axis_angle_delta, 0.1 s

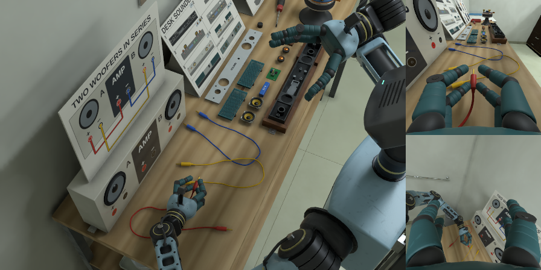R 301 12 617, 34 91 -24, 90 -25 34, 112, tips 19 -66 131, 19 66 131, -19 66 131, -19 -66 131. L 483 129 75, 34 -89 -31, -93 -36 1, 15, tips 19 15 131, 19 -16 131, -19 -12 131, -19 12 131. Base. Camera 8 603 1266, 40 -43 -81, -74 -67 -1

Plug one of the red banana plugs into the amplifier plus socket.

right rotation: 0.21 -0.70 -0.69 0.1
left position: 1.3 0.4 0.1; rotation: -0.01 0.00 1.00 11.8; gripper: 1.5; thumb: 0.0 0.0 0.0; index: 0.0 0.0 0.0; middle: 0.0 1.1 -0.5; ring: -0.1 -1.2 -0.5
